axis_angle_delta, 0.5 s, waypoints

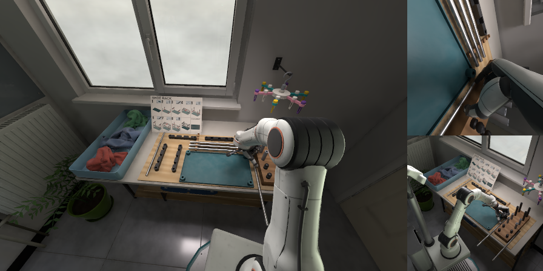R 645 24 44, -7 -60 -80, 95 21 -24, 51, tips 21 17 177, 21 116 178, 9 62 105, -14 57 93, -30 55 85. Base. Camera 21 181 770, 70 21 -68, 29 -96 0

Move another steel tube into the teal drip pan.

position: -0.7 -0.1 0.0; rotation: -0.22 0.87 -0.44 0.5; gripper: 5.0; thumb: 0.0 0.0 0.0; index: 0.0 -0.1 0.0; middle: 0.0 0.0 0.0; ring: 0.0 0.0 0.0; little: 0.0 0.0 -0.1
